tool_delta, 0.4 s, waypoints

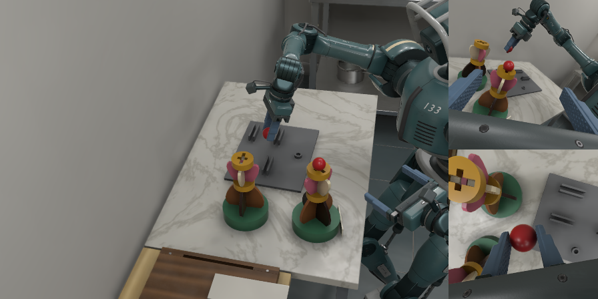R 62 962 1219, -27 96 -7, -20 2 98, 35. L 324 888 904, -53 7 84, 82 -18 54, 110. Base. Camera 1206, -5 64 77, 100 7 0

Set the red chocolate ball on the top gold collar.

R579443488509501472498 L500500500 B500500500
